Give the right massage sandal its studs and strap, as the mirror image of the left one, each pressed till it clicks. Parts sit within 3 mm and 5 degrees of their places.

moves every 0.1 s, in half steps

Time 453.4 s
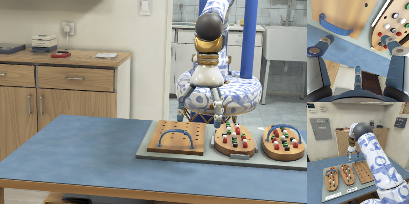C514 R535582566501600490598497479118t500431648i557533648m443533648e556493646

R435500495493530498500t500499499i503502499m496502499
R436500496496530498500
R439500496496530498500
R446502496494530500500
R455504496493532498500
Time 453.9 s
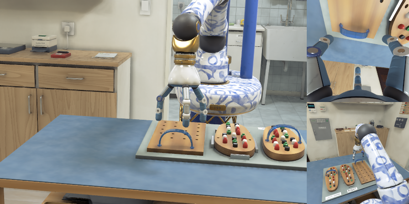C514 R520582565499599485588494453127t500428647i562536647m438536647e550495645

R469510497493532498500
R479514500496528498500
R488514502497518500500
R494512500
R500508500
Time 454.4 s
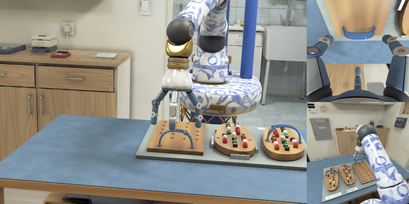C514 R515585564497598483578491439127t500428647i562536647m438536647e549496645

hold
hold
R500500500
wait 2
R503520500
R504540499
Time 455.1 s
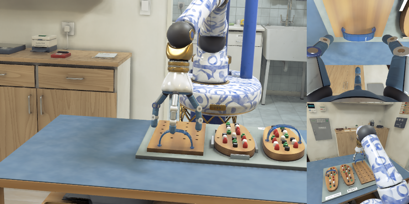C514 R516588564497598483579491439127t500428647i562536647m438536647e549497644

R504550499
R501546502500498500500
R498534501
R500522500
R500512500
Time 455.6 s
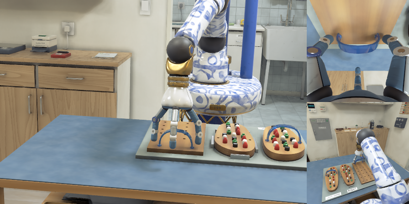C514 R516598564498598483579491440127t500428647i562536647m438536647e548501642

hold
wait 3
Rt500504501i497498501
Rt500509502i494496502
Rt500509502
Rt500508501i494496501
